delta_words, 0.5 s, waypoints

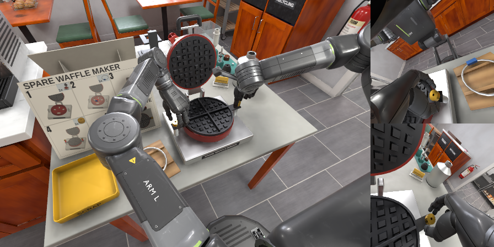R 218 491 527, -1 100 0, 44 0 90, 33, tips 15 23 124, 24 71 125, 7 71 125, -10 40 66, -22 40 59. L -35 490 417, 1 100 0, -73 0 69, 33, tips 15 -23 124, 23 -71 125, 6 -71 125, -10 -41 66, -21 -39 60. Base. Camera 1394, 0 77 64, 100 0 0

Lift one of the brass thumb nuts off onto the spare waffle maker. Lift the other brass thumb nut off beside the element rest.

R near 1 cw 9 open 1t500500500i500500500m500500500l500500500 L left 1 cw 9 open 1t500501500i500500500m500501500r500500500l500500500 B500500500
